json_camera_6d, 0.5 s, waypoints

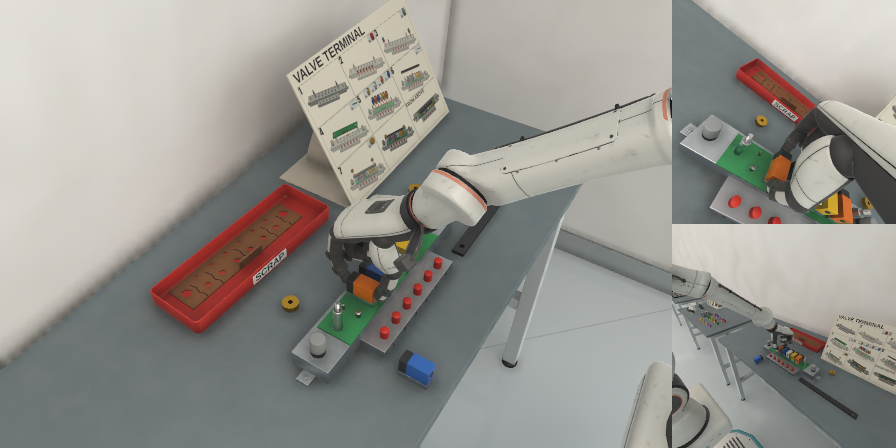R 44 97 1055, 1 72 69, -82 -39 42, 28, tips 21 33 176, 22 100 178, 9 64 89, -14 60 79, -31 59 72. Base. Camera 1695, -1 -72 -69
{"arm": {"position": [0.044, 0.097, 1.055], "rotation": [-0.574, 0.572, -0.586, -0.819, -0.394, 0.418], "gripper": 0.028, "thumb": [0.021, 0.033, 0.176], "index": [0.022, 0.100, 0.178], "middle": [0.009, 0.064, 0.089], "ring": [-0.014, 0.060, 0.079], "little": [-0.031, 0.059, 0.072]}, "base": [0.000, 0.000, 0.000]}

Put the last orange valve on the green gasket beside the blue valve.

{"arm": {"position": [0.045, 0.098, 1.055], "rotation": [-0.575, 0.570, -0.586, -0.818, -0.395, 0.419], "gripper": 0.040, "thumb": [0.021, 0.022, 0.176], "index": [0.021, 0.112, 0.178], "middle": [0.009, 0.062, 0.095], "ring": [-0.014, 0.060, 0.083], "little": [-0.030, 0.057, 0.076]}, "base": [0.000, 0.000, 0.000]}
